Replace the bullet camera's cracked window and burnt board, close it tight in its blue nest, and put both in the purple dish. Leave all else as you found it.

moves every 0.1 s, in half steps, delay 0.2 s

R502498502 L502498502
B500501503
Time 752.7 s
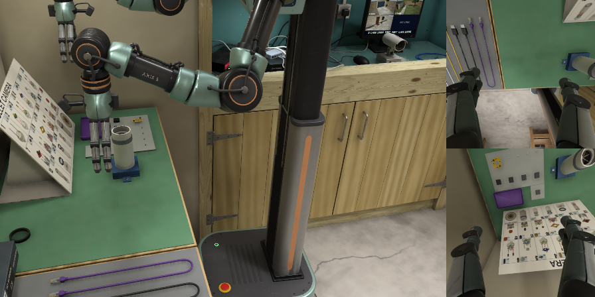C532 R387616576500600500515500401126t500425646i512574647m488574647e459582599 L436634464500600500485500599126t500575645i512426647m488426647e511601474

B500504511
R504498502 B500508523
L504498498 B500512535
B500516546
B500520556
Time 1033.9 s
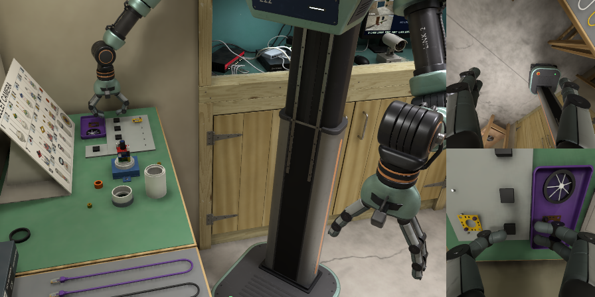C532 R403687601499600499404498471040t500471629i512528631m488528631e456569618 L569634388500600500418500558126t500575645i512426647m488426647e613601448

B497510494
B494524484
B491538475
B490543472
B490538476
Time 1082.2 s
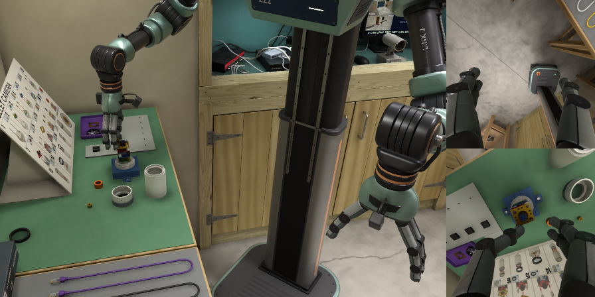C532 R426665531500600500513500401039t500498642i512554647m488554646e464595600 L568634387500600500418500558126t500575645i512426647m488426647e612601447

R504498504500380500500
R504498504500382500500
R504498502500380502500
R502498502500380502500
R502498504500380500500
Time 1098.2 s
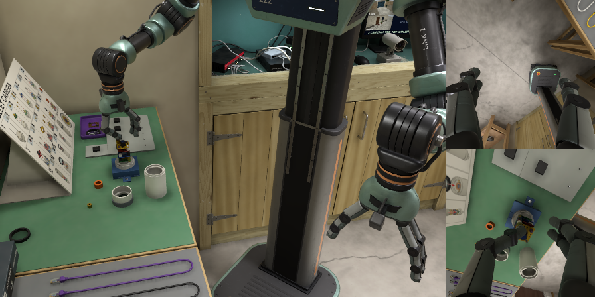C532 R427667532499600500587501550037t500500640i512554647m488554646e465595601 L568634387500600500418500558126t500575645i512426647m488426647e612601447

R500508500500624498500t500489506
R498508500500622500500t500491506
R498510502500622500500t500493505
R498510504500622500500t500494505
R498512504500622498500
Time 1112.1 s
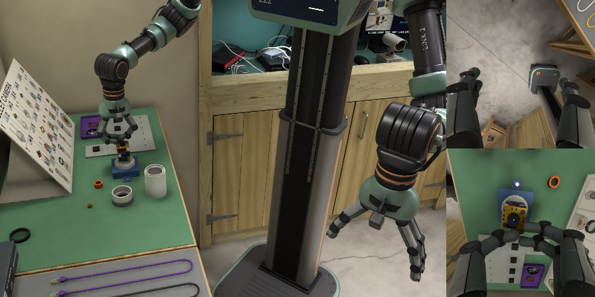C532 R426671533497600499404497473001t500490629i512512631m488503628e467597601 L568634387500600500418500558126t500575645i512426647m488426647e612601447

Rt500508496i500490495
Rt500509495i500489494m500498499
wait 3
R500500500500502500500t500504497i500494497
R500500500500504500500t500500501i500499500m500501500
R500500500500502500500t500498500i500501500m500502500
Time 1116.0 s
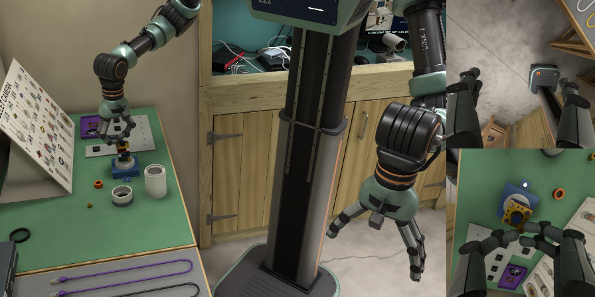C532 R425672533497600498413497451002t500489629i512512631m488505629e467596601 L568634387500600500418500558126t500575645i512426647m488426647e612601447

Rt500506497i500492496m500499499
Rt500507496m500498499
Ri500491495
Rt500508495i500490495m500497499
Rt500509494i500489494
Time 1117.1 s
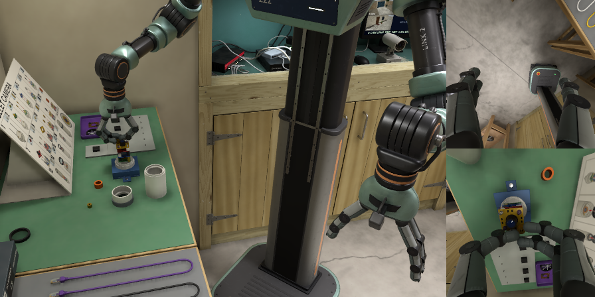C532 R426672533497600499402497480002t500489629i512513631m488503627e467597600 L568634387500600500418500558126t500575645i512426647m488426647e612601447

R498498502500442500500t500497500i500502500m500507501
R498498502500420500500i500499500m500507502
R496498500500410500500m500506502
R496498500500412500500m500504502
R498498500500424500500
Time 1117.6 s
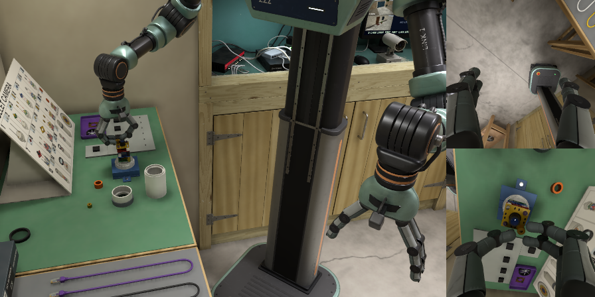C532 R425672533498600498426497433012t500484629i512515631m488512629e466596600 L568634387500600500418500558126t500575645i512426647m488426647e612601447

R500498500500454500500m500502501
hold
hold
hold
Rt500505500i500494499m500495500
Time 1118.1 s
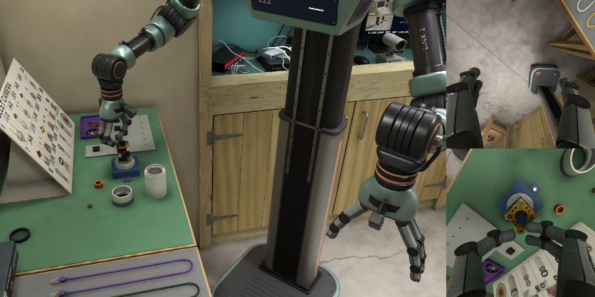C532 R425672532499600498454497411013t500484629i512514631m488514630e466596600 L568634387500600500418500558126t500575645i512426647m488426647e612601447

hold
Rm500495500
Rt500499500i500501500m500495500
Rm500495500
Rm500495500
Rt500503498i500496498m500499498
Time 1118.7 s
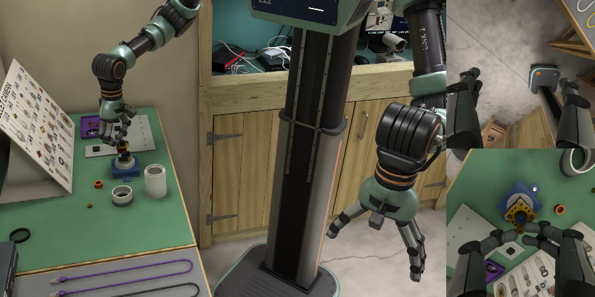C532 R425672532499600498454497411005t500487629i512512631m488507631e466596600 L568634387500600500418500558126t500575645i512426647m488426647e612601447

Rt500508496i500492497m500497497
Rt500511494i500490495m500495495
Rt500508496i500492496m500496498
R502498502498506500500t500508496i500490496
R502498502498516500500i500490495
R502498502500542500500t500508495i500489495m500499500
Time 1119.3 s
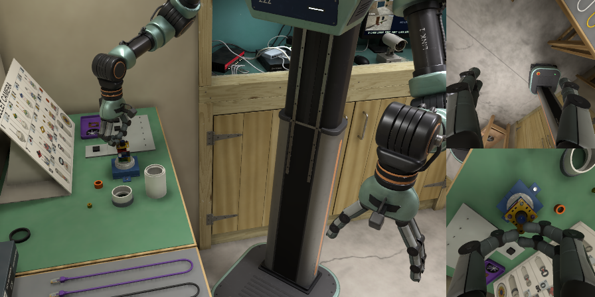C532 R425672532499600497453497412000t500489629i512512631m488501627e466596601 L568634387500600500418500558126t500575645i512426647m488426647e612601447

R504500502500574500500t500509495i500488494m500498500
R506500503500598500500t500509494m500498499
R506500503500606500500
R506500503500586500500i500487493
R504500500500544500500
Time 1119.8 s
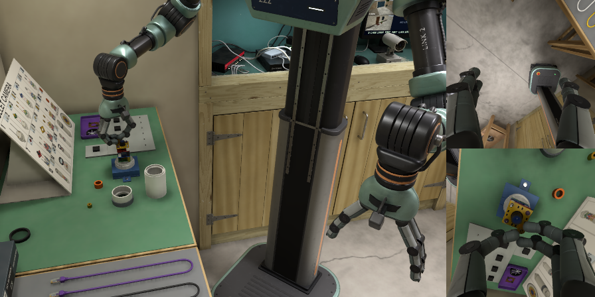C532 R425671533498600498413497451000t500489629i512512632m488500627e467596601 L568634387500600500418500558126t500575645i512426647m488426647e612601447

R502500500500514500500
hold
hold
R502500500500498500500t500507496i500490495
Rt500502499i500496499
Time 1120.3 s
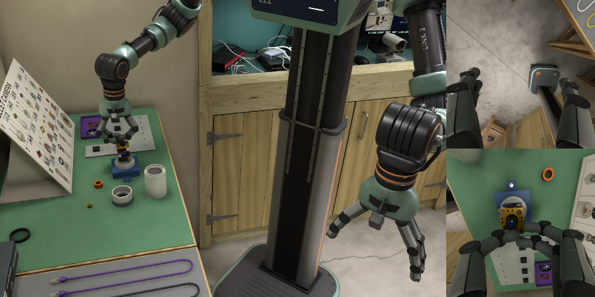C532 R426671533497600499402497478000t500489629i512512632m488500627e467597601 L568634387500600500418500558126t500575645i512426647m488426647e612601447

Rt500499500i500501500m500501500
R502496500500502500500t500498500i500502500m500502500
R502480500t500496500i500504500m500504500
R500462500t500495500i500505500m500505500
R497454488500492500500t500495500m500512502
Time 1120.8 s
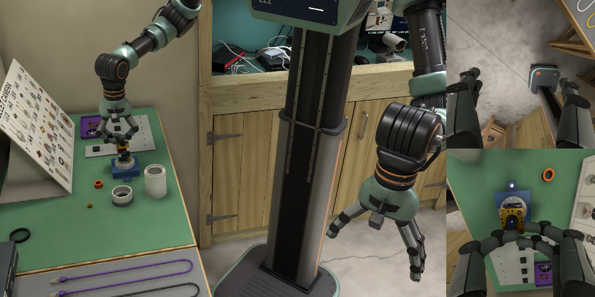C532 R426671533497600499402497478002t500488629i512513632m488501627e466596601 L568634387500600500418500558126t500575645i512426647m488426647e612601447

R493460467500482500500i500502499m500512503
R486486440500470500500m500510503
R482508420500462500500
R483522410500458500500
R483522410502456500500
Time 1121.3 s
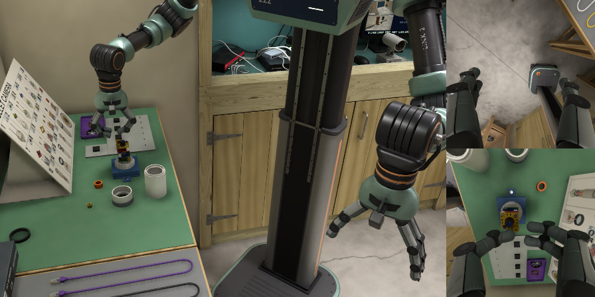C532 R424664524497600499407497464016t500483629i512517631m488514629e466601590 L568633387500600500418500558126t500575645i512426647m488426647e612601447

R483524414502456500500m500501501
R483528416500458500500
R484540424500462500500
R485552430500464502500
R487562432500466502500
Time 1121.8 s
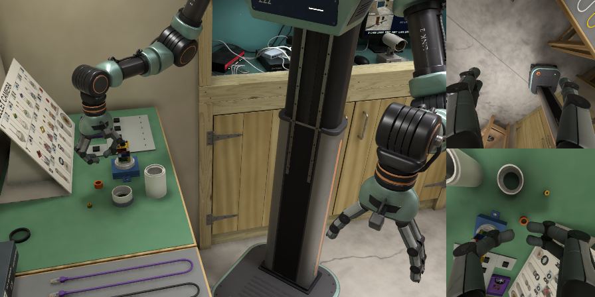C532 R419671501499600499426498432017t500482629i512517631m488516631e469609561 L568634386500600500418500558126t500575645i512426647m488426647e612601447

R488562438500470500500
R489554451500474500500
R492540465498480502500
R496520483498490502500
hold
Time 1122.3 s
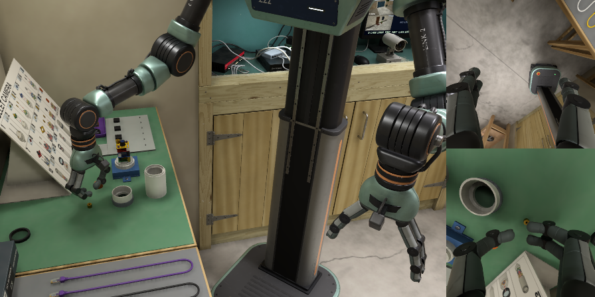C532 R415686485500600499448499415017t500482629i512517631m488516631e468605541 L568634386500600500418500558126t500575645i512426647m488426647e612601448

R502498504
hold
hold
hold
hold
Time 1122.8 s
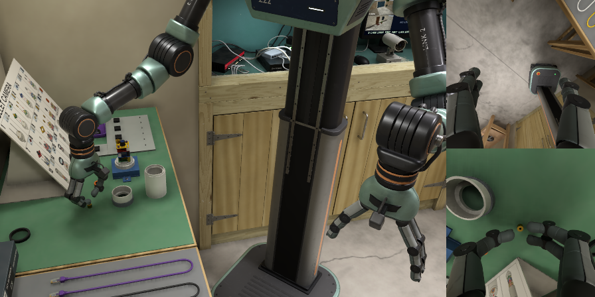C532 R415688484499600498450498413017t500482629i512517631m488516631e468605540 L568634387500600500418500558126t500575645i512426647m488426647e612601447

R502514502
R502530502
R502536502
R502530502
R502516502500500500500
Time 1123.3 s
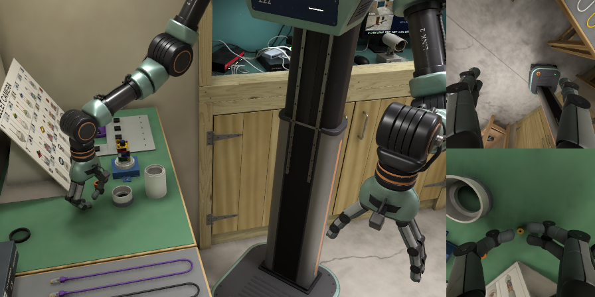C532 R415691484499600498450498414017t500482629i512517631m488516631e467604539 L568634386500600500418500558126t500575645i512426647m488426647e612601447

R502504502
hold
R502498502
Rt500504500i500496500m500496500
Rt500505500i500495500m500495500
Ri500495500m500495500
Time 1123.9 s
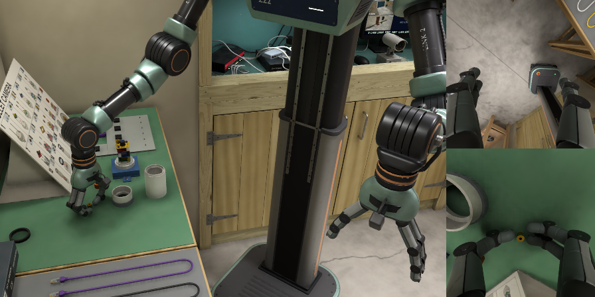C532 R415696484499600498450498414016t500483629i512516631m488516631e466603536 L568634387500600500418500558126t500575645i512426647m488426647e612601447

Rt500504501i500495500m500495500
Ri500495500m500495500
Rt500498500i500495500m500499500
Ri500495500
Rt500501499i500500499m500498499
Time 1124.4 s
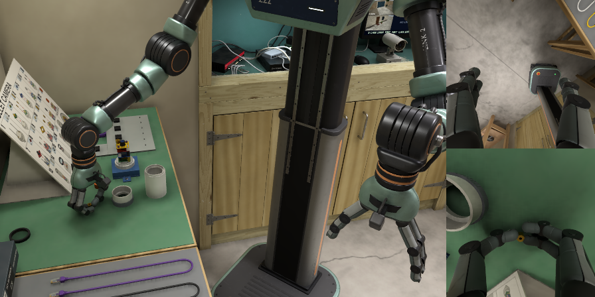C532 R415696484499600498450498414005t500488630i512509631m488511632e466603536 L568634386500600500418500558126t500575645i512426647m488426647e612601447

Rt500504499i500499499m500497499
Rt500505498i500499498m500495498
hold
Rt500504498
hold
hold
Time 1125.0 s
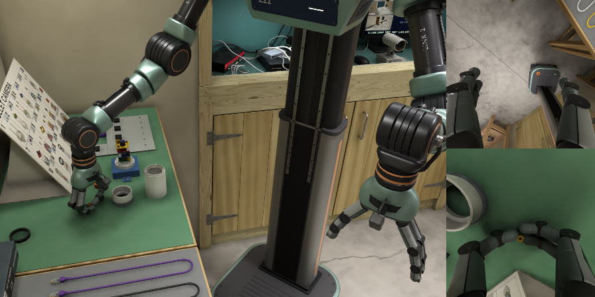C532 R415696484499600498450498414003t500488629i512506629m488510631e466603536 L568634386500600500418500558126t500575645i512426647m488426647e612601447

Rt500503499i500500501m500496498
Rt500502499i500501501
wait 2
R500488502
R502476502
R505466507500498500500
R512460515500494500500
R523450533500484500500
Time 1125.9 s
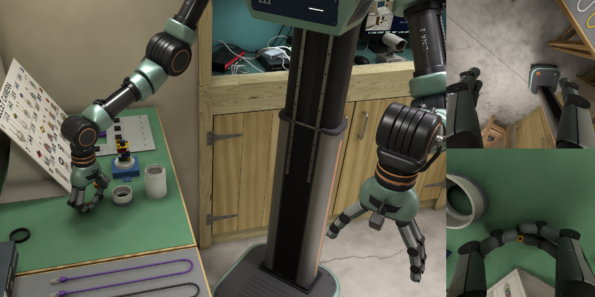C532 R415693484499600498450498413003t500488630i512507630m488510631e467604539 L568634386500600500418500558126t500575645i512426647m488426647e612601447

R537444548500474500500
R546440561500468500500
R550440564500466498500t500503498
R549438566500464498500i500499500
R549440566500464500500t500504498m500495498
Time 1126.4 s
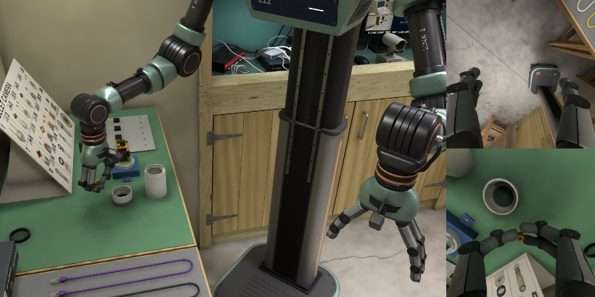C532 R423679494499600498468498405003t500488630i512507630m488510631e475611559 L568634387500600500418500558126t500575645i512426647m488426647e612601447

R547444571500462500500i500499499
R540456577500462498500
R527476585500462498500
R513498590500464498500m500494497
R502508579500468498500
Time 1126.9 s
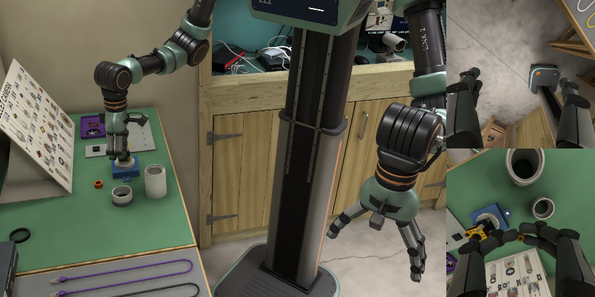C532 R435666512500600498500498400003t500488630i512506629m488511632e476608584 L568634386500600500418500558126t500575645i512426647m488426647e612601447

R500506560500476500500
R501502532500488500500t500502499i500501501m500495498
Rm500496498
hold
hold
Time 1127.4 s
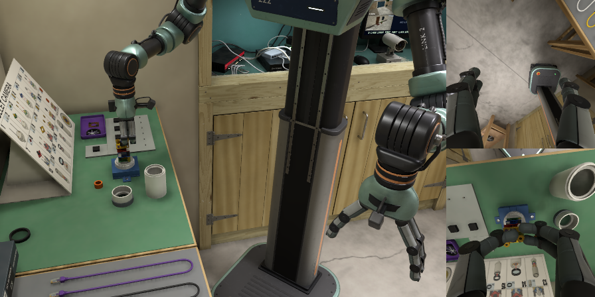C532 R435667527501600498521497402003t500488630i512506629m488510632e472600598 L568633387500600500418500558126t500575645i512426647m488426647e612601447

hold
hold
hold
hold
hold
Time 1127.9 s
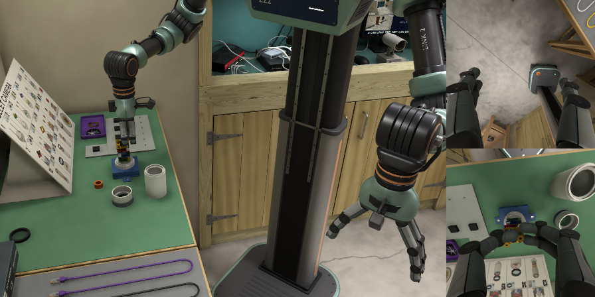C532 R436667527501600498521498402003t500488630i512506630m488510632e472600598 L568634387500600500418500558126t500575645i512426647m488426647e612601447

hold
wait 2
R500502502
R500506502502498500500
R500508502
R500510502
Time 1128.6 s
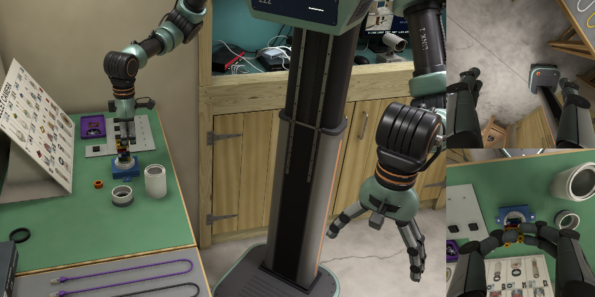C532 R435668527501600498521498402003t500488630i512506630m488510632e472601598 L568634387500600500418500558126t500575645i512426647m488426647e612601447

R502508502
R502506502
R502504502
hold
hold
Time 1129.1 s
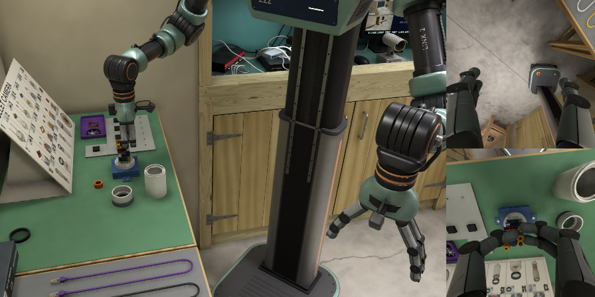C532 R435670527501600499521499402003t500488630i512506630m488510631e473602597 L568634387500600500418500558126t500575645i512426647m488426647e612601447

R500502500
hold
R502498502
hold
hold
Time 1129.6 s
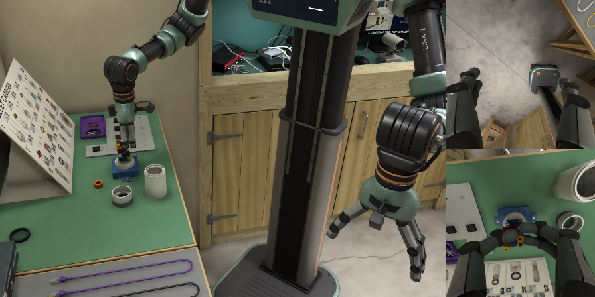C532 R435670527501600499521499402003t500488630i512506630m488510631e474602596 L568634387500600500418500558126t500575645i512426647m488426647e612601447

hold
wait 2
R500494502
R500490502
hold
R502496502
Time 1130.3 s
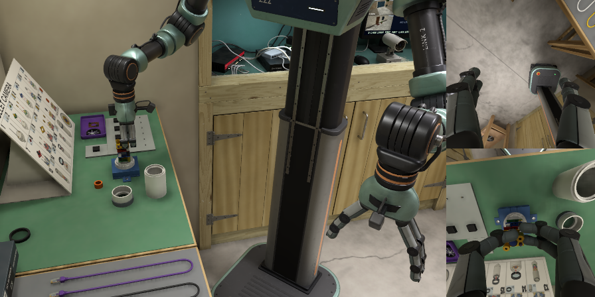C532 R435670527501600499521499402003t500488630i512506630m488510631e473602597 L568634387500600500418500558126t500575645i512426647m488426647e612601447

Rt500503498
hold
R502498500m500496498
hold
hold
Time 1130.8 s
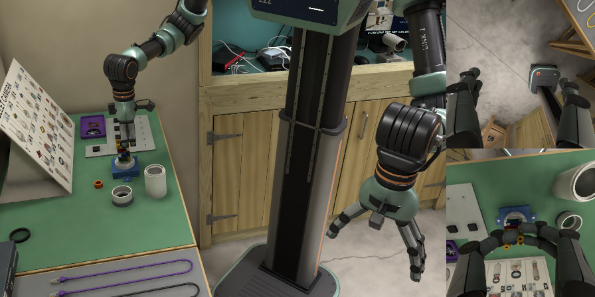C532 R435669527501600499521499402003t500488629i512506630m488510631e473602597 L568634387500600500418500558126t500575645i512426647m488426647e612601447

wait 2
R500498502502500500500
R500500502508500503500
R502502500508502503500i500499499
R502502500
R502502500t500504498m500495498
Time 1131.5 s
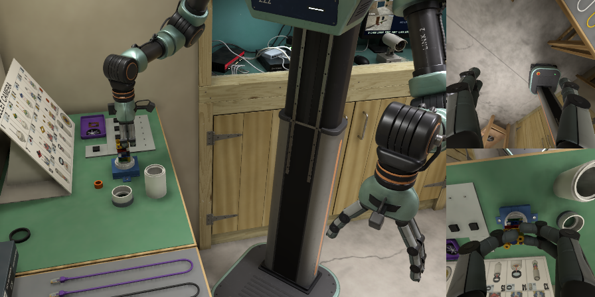C532 R435670527500600502521502402003t500488629i512506630m488510631e474604594 L568634387500600500418500558126t500575645i512426647m488426647e612601447

R502504502
hold
R500502502
hold
hold
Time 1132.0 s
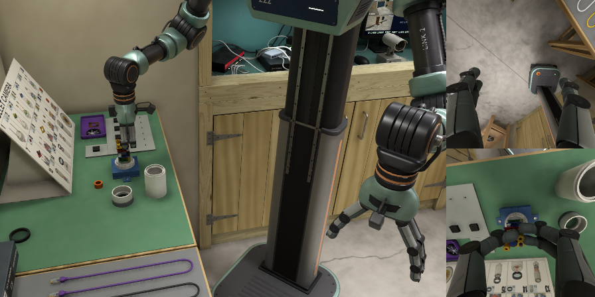C532 R435671527500600503521503402002t500488629i512506629m488510631e475604594 L568634387500600500418500558126t500575645i512426647m488426647e612601447

R502502500
hold
R500498502
hold
hold
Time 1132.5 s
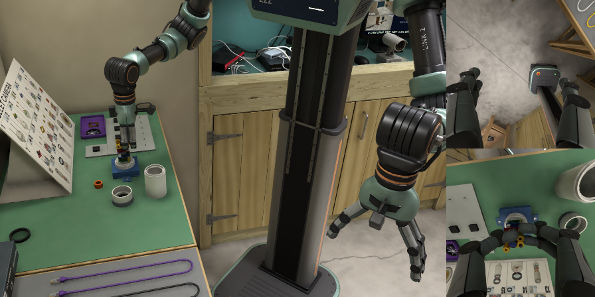C532 R435671527500600503520503402002t500488630i512506629m488510631e475604594 L568634387500600500418500558126t500575645i512426647m488426647e612601447

hold
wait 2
R502494502
R502490502
hold
hold
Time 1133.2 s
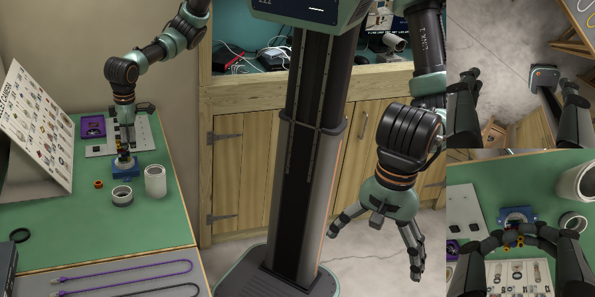C532 R435670527499600503521503402002t500488630i512506629m488510631e475604594 L568634387500600500418500558126t500575645i512426647m488426647e612601447

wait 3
R500498500
hold
hold
R502498502
hold
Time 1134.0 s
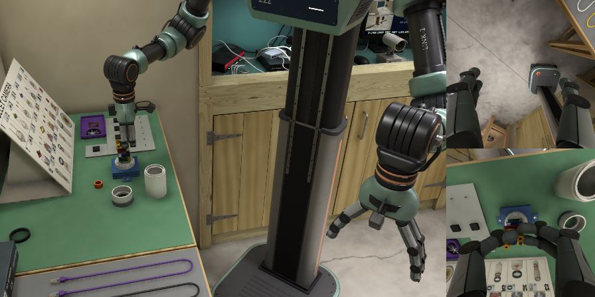C532 R435669527500600503521503402002t500488630i512506629m488510631e474604594 L568634387500600500418500558126t500575645i512426647m488426647e612601447

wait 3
R502500502502498498500
R504500502
hold
R502500502
R502502502
R502504502
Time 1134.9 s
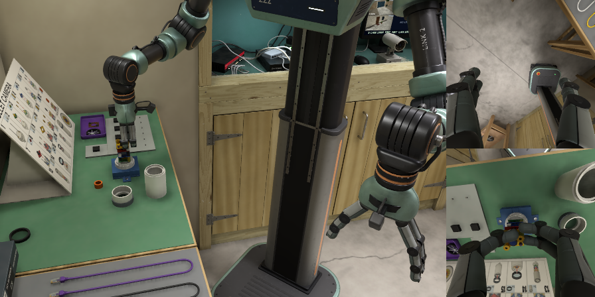C532 R436670527500600504521504402002t500488630i512506629m488510631e475604594 L568634386500600500418500558126t500575645i512426647m488426647e612601447

hold
hold
R502500500
hold
R500502502
R500502502
